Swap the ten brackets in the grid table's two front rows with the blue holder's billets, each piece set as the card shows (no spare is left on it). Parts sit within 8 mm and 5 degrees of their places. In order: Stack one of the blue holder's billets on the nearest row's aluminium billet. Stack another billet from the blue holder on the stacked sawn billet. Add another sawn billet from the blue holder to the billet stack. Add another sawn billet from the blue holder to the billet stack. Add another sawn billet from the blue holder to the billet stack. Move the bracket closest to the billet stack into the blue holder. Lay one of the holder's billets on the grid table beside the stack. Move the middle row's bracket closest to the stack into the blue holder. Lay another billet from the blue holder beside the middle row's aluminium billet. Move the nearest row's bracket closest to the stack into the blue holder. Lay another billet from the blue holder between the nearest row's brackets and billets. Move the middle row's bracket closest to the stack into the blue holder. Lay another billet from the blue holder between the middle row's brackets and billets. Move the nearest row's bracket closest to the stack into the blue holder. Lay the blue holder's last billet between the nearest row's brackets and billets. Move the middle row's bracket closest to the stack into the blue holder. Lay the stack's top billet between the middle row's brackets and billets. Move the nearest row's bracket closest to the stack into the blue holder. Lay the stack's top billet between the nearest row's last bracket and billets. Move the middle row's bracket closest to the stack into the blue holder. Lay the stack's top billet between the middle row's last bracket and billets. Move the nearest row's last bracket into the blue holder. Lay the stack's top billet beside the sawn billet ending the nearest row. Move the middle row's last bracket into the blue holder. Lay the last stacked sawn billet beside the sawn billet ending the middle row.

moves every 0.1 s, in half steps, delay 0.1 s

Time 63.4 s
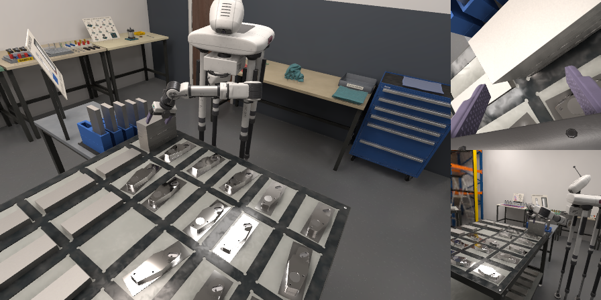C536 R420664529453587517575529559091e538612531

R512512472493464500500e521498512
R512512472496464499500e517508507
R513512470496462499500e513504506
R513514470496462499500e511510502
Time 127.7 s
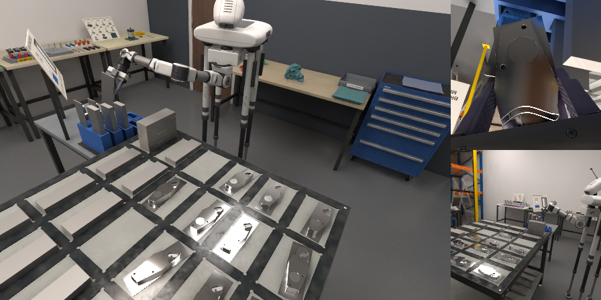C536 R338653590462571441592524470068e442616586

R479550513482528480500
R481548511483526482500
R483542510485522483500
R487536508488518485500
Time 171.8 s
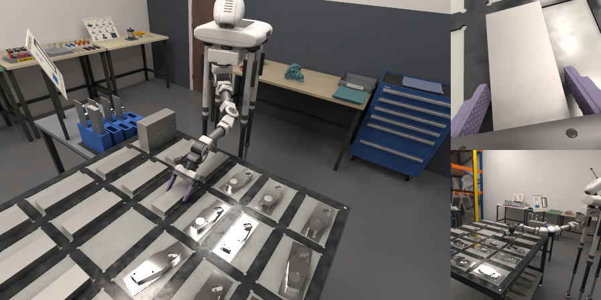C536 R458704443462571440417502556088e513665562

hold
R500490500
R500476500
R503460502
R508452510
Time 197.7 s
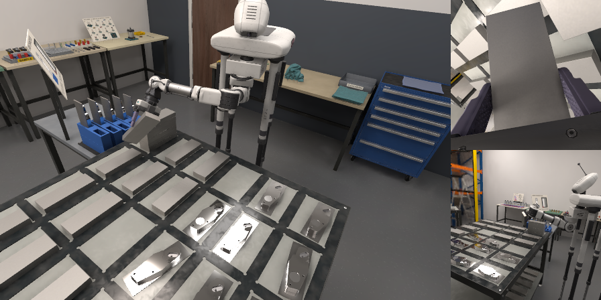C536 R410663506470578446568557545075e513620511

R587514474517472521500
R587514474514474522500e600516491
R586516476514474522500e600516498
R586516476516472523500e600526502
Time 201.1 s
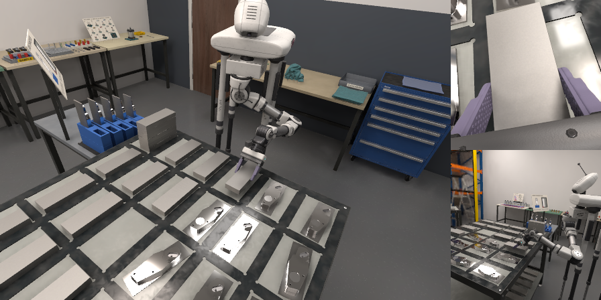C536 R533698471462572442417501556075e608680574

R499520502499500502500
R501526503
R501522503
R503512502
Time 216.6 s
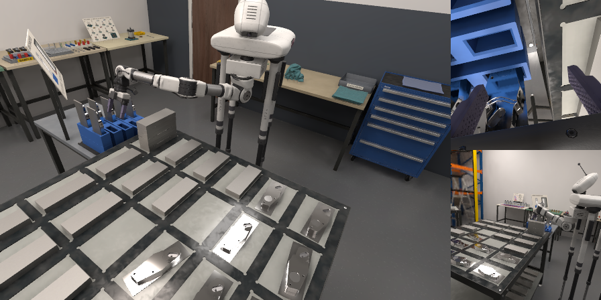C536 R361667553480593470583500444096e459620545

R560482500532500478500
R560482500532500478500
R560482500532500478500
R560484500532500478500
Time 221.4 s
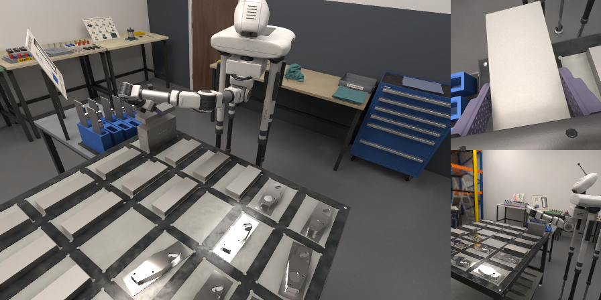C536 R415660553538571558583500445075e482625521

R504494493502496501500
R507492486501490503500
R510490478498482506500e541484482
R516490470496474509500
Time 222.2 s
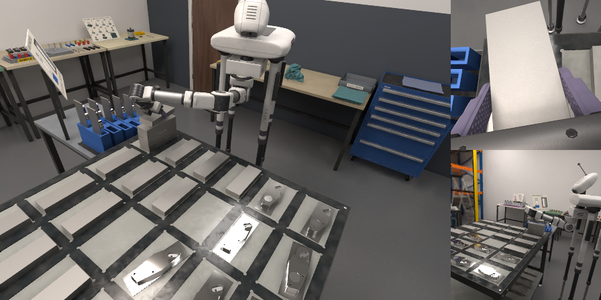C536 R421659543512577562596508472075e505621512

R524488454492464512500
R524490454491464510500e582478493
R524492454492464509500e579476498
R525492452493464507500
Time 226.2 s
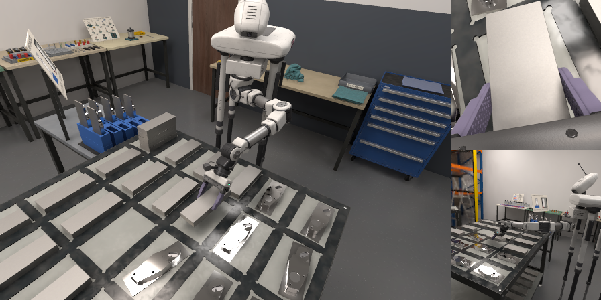C536 R494694420462575446422505562075e574636519

R513504477496488509500
R507496490497494505500
R501490498
hold
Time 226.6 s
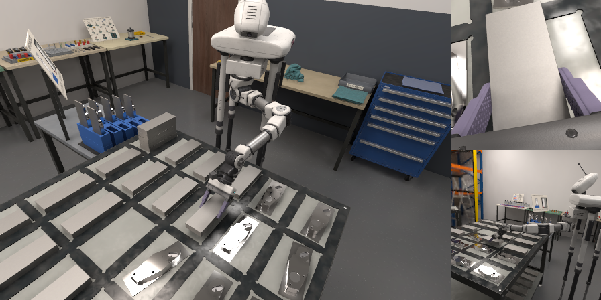C536 R497697415463572442417501555075e574638518

hold
R501492503497500501500
R501494503496500502500
R501506503
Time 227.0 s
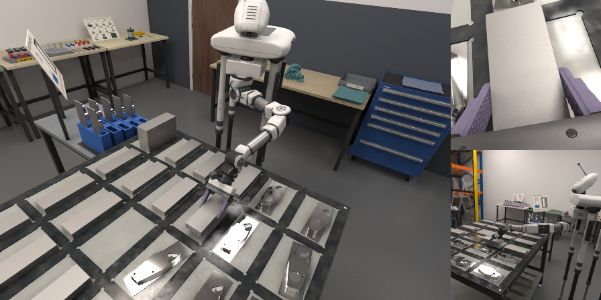C536 R497697415462571441417502555075e574638518

R499520504496500502500
R499524504
R499520504
R502510504
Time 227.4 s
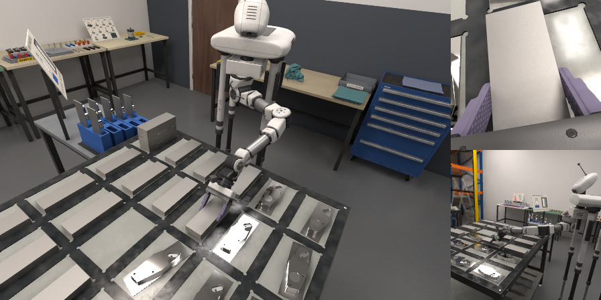C536 R496703415462570440416502555075e574642518

R503502502
R508496503499500502500
R509500501499500502513
hold
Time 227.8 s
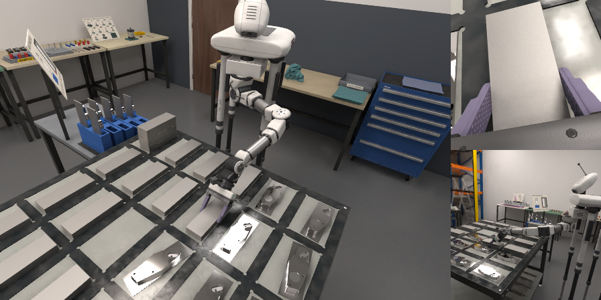C536 R497704415462570440417501555075e575643519

R503500502500500500500
R502504504
hold
hold
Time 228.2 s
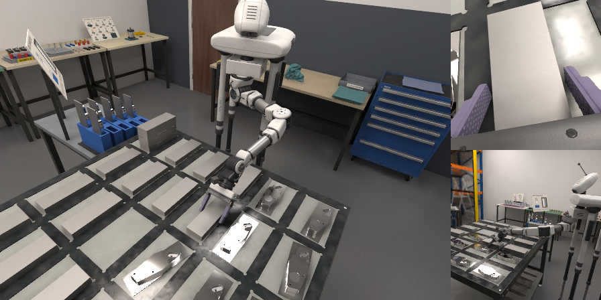C536 R498704415462570440417502555088e575643519

hold
R500490500
R500478500
R503464502
R509456504
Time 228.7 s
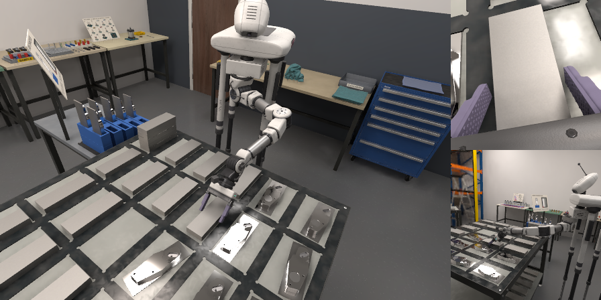C536 R498701416462570440417501555088e576640519

R529458515
R550468526500498500503
R575476536
R587480542500498500500
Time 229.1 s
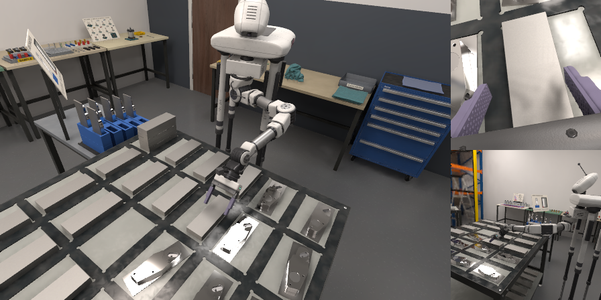C536 R506693420462570439416502554088e585636526

R594484547
R594488547502498501500
R594492547503496499500
R596492548
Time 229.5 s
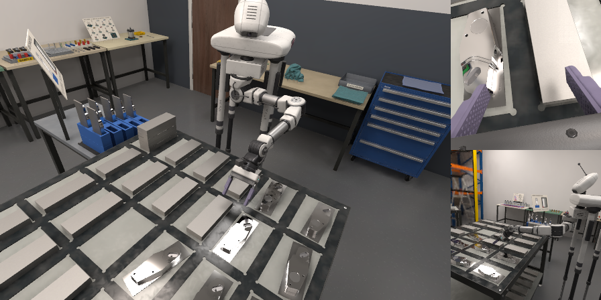C536 R526690430463570439415501553091e599633541

R596492548500498500500e552492576
R597492546500498500500
R595494545
R591494544500498500500
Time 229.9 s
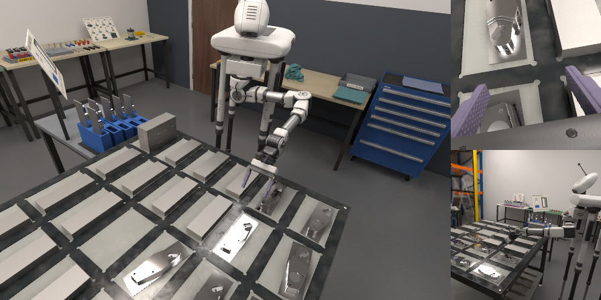C536 R547688441465571439414502551091e610633557

R580494539
R564496531502498501500
R544498520
R528498512
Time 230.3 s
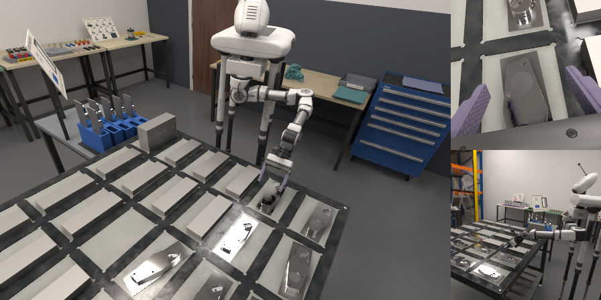C536 R563687449465571438413501550091e615635569

R513498506
hold
hold
hold
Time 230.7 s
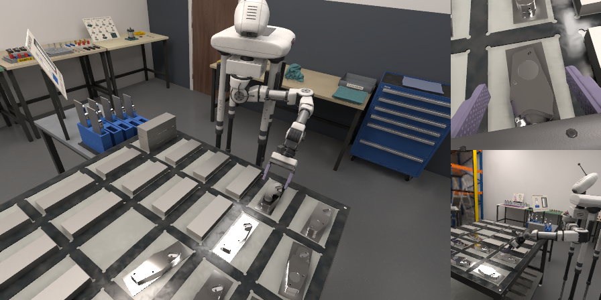C536 R565687450465571439413501550091e615635571

R499518497501498498500
R499538497
R499556497
R500568500
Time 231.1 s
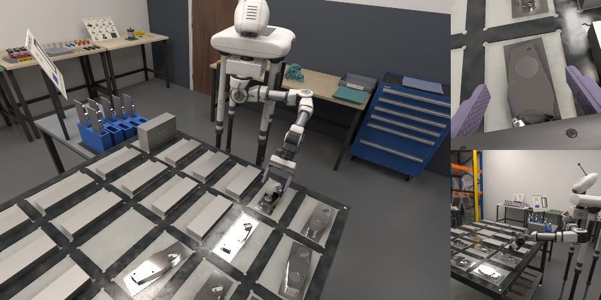C536 R565694450466571439413501549091e615638569

R500562500
R500546500
R500524500
hold
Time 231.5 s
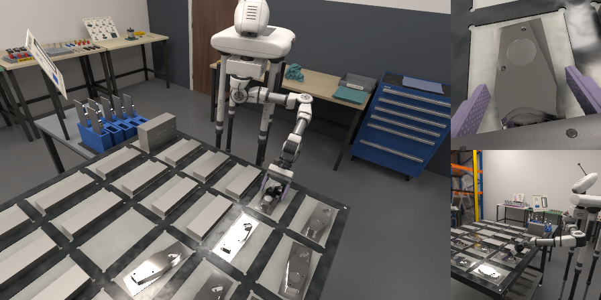C536 R565704450466571439413501549091e615643568

hold
R500500500500500500460
R500500500500500500460
R500500500500500500460
hold
R500500500500500500460
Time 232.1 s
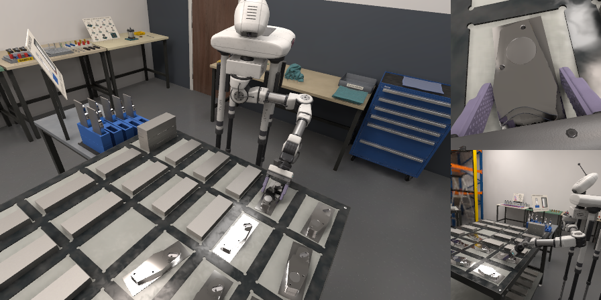C536 R565704450467571439413501549068e615643568

R499500502500500500490
R499498502500500500490
R500484500500500500490
R500468500
R500448500
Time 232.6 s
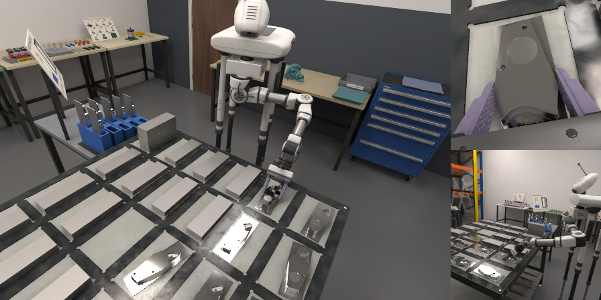C536 R565703450467572439413501549068e615641568

R501442503
R502460501
hold
hold
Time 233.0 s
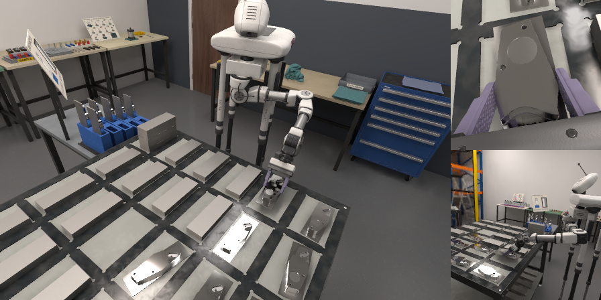C536 R565694450467572439413501549068e615638569

hold
R489494505497502501500
R478492507494506498500
R461488515492514494500
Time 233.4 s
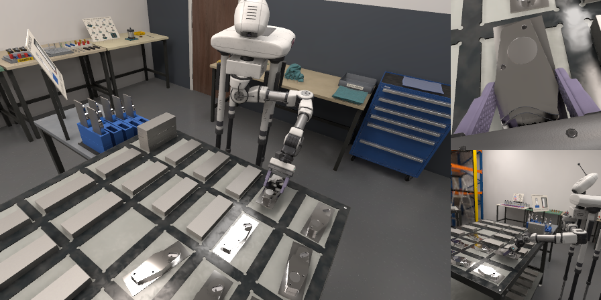C536 R564694450466571438414502550068e615638569

R443484520491520492500
R424480526490526491500
R411478532489530488500
R404478534487532487500
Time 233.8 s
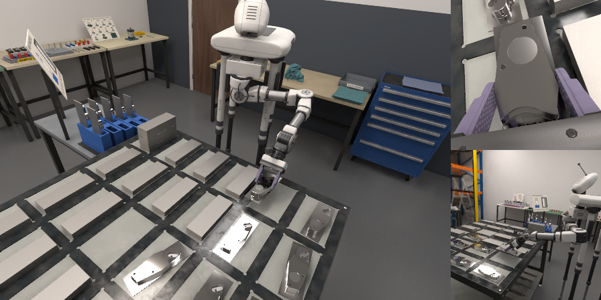C536 R550692455461570440423511563068e614635568

R403480533487534487500
R404480534490534486500
R403480536490534486500
R403480536488534485500
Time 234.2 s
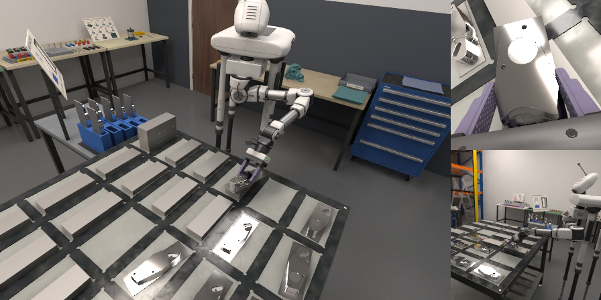C536 R529688461454570445443524579068e611631561

R404480534490532483500
R406480536490532483500
R405480537490532483500
R405482537491532482500
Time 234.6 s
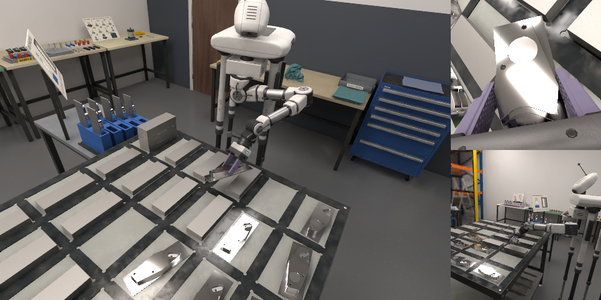C536 R507684468450572452468536588068e604624550

R405480537491532482500
R406480536491530482500
R406482536489530481500
R405482537490530479500e430476439
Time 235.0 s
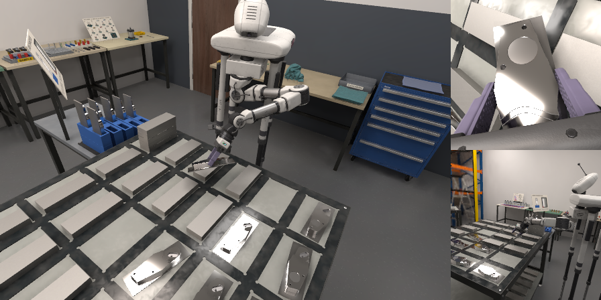C536 R486681476451577459495545589068e592617537

R405480537490530479500e426488438
R406480536487528479500e419490441
R408480537487528479500e419506441
R408480537487528479500e410498447
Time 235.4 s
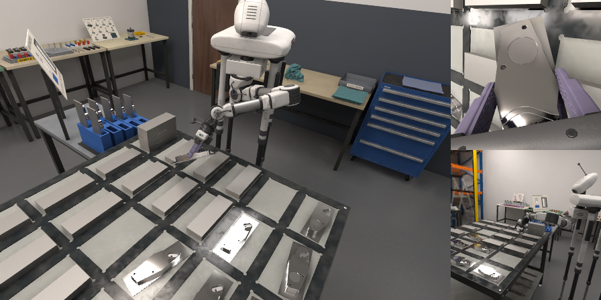C536 R465678483456582463523550584068e575616524

R408480537487528479500e403498451
R408480537486528478500e395500456
R408480539486526478500e393488466
R408480539483526479500e388494473
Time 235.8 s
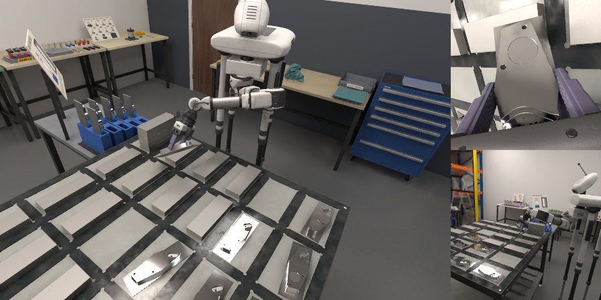C536 R444674491463586464548551572068e552614514

R408480539483526479500e388504477
R411482539483526479500
R411480539482526480500e387496496
R412478542481526482500e389510500
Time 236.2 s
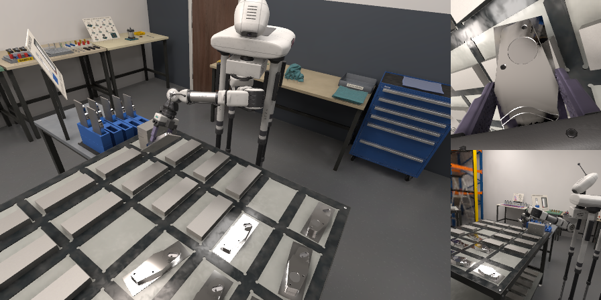C536 R424671499471587460569548554068e528614511

R414480546482528480500
R415482547481528482500
R417480548480526484500e398498526
R419480552480526484500e400514527
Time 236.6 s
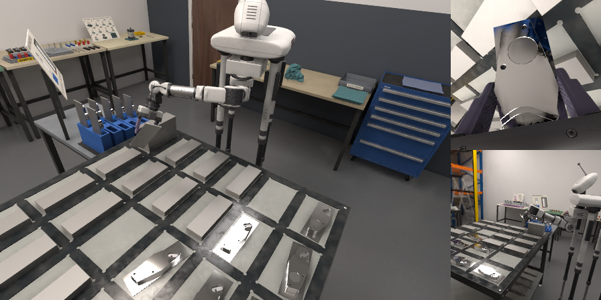C536 R405667508474585454585543532068e504614515

R420484554481528482500
R423484557480528484500
R425482561480528487500
R428484565480528487500
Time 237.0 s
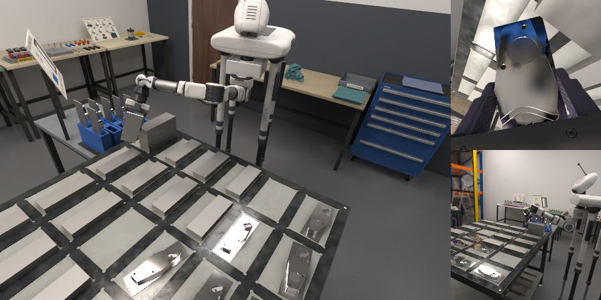C536 R387664520476581447594533508068e485613524

R429488566480530487500
R430490568480530487500
R431490570480530487500
R432492572482532488500
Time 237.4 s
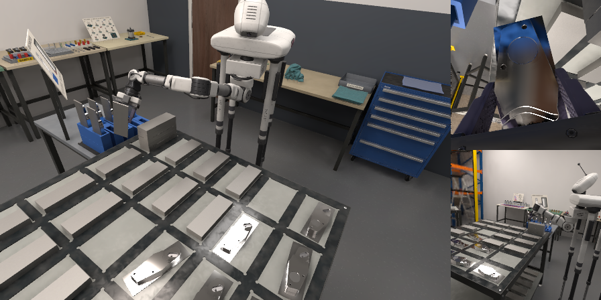C536 R371662534473577442596522483068e469613536

R432494572483532489500
R432500572483532489500
R433504571483530489500
R443506563485526490500
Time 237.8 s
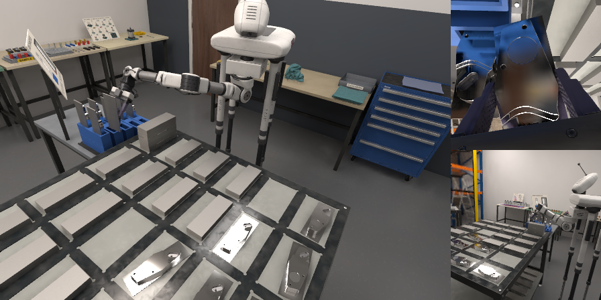C536 R356662549466572440591509459068e457615550

R453506552488522492500
R467502535492516497500
R481500521496510499500
hold
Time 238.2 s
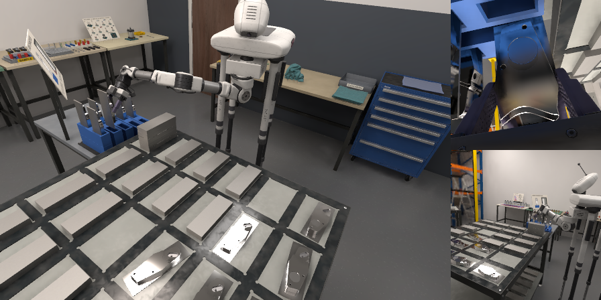C536 R347664559461570440584500446068e451618558

R498498503498502499500
hold
R502496501
R503498499
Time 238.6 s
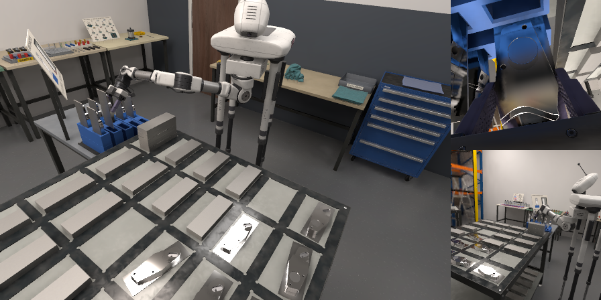C536 R346664560461570440583499445068e451618559

R502508501
R502520501499500502500
R502526501
R501524498
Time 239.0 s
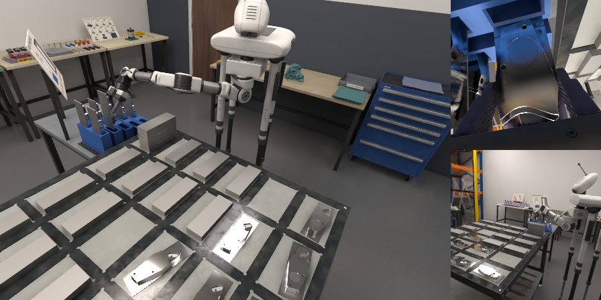C536 R346668560461570440583500445068e451620558

R498520496
R496520495
R498530499
R502538501
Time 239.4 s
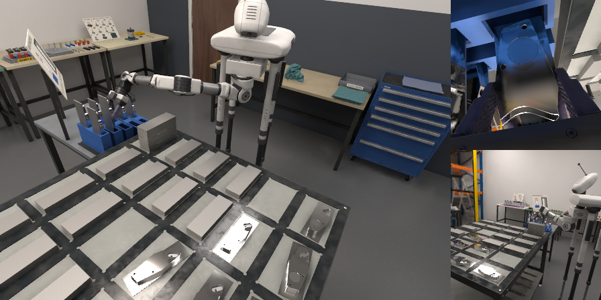C536 R345673559461570440583500445068e450623558

R503542502
R504544505
R504536505
R502524504
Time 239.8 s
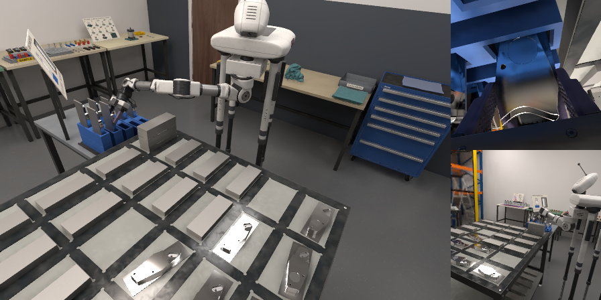C536 R346684559461570440583499445068e449627557

R502512501
hold
hold
R500502500501500498514
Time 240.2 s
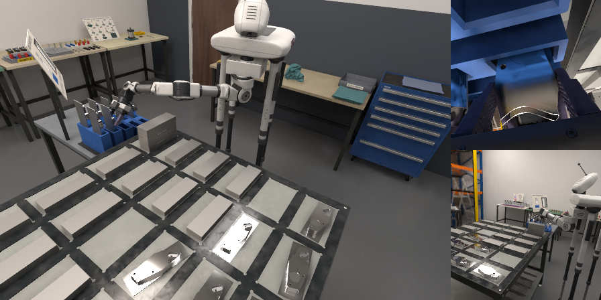C536 R346686559460569440583500445068e449628557

hold
hold
hold
hold
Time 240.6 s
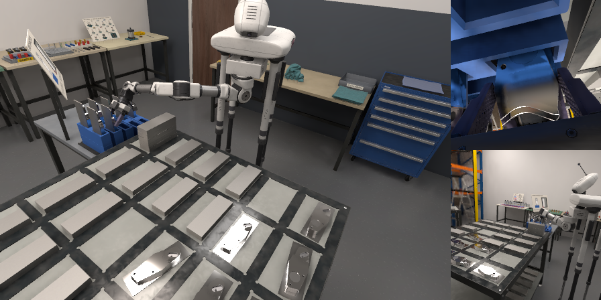C536 R346686559460570440583500445082e449628558

R501500498500500500500
R503496502
R506488509
R512478518
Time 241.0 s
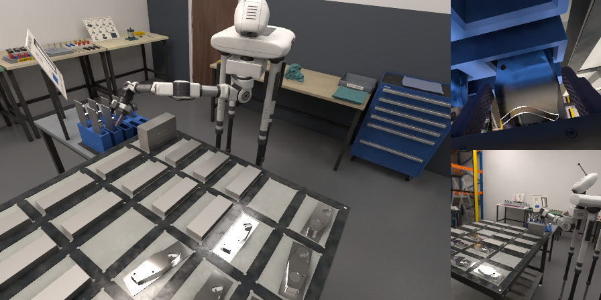C536 R346685560460570440583500445082e449627557

R520464531
R529462532504500498500e508478491
R535468523510500492500
R542478509519500486514
